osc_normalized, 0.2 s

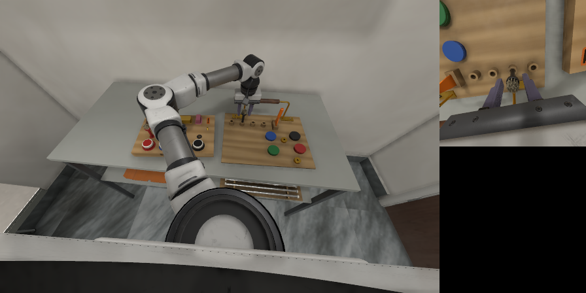R 787 -78 94, 0 0 -100, -6 100 0, 41. Base. Head 4 56. Camera 241 5 597, 56 4 -83, 7 -100 0

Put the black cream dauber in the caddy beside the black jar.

[0.003, -0.002, -0.011, 0.000, 0.000, 0.000, 0.26, 0.000, 0.000, 0.000, 0.000, 0.000]
